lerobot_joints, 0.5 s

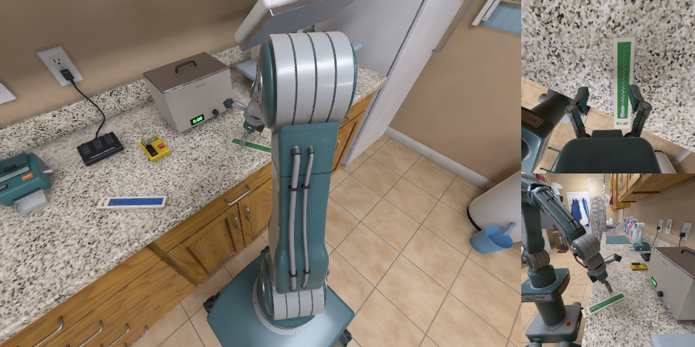R joints 35 17 112 25 46 -81, 442 -222 63, 29 17 -94, 48 -87 -1, 55. Base. Camera -3 104 575, 46 -40 -79, -66 -75 0
{"j1.pos": 35.1, "j2.pos": 16.6, "j3.pos": 111.7, "j4.pos": 24.9, "j5.pos": 46.0, "j6.pos": -80.6, "grip.pos": 79, "forward.pos": 0.0, "left.pos": 0.0, "turn_left.pos": 0.0}

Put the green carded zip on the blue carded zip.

{"j1.pos": 39.4, "j2.pos": 19.3, "j3.pos": 108.4, "j4.pos": 24.2, "j5.pos": 46.8, "j6.pos": -82.3, "grip.pos": 79, "forward.pos": 0.0, "left.pos": 0.2, "turn_left.pos": 0.0}
